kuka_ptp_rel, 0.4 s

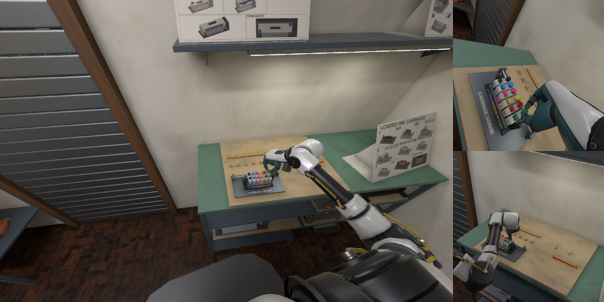R joints 0 52 115 58 -65 -6, 446 -363 108, 4 2 -100, 90 44 4, 2, tips 15 35 124, 16 58 124, 7 45 62, -10 43 56, -22 41 51. Torso joints 398. Base. Camera 75 -31 665, 69 -22 -69, -31 -95 0

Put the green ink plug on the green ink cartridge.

PTP_REL {A1 -0.26, A2 -0.18, A3 -0.12, A4 -0.16, A5 0.24, A6 -0.19}
GRIP(0.0)
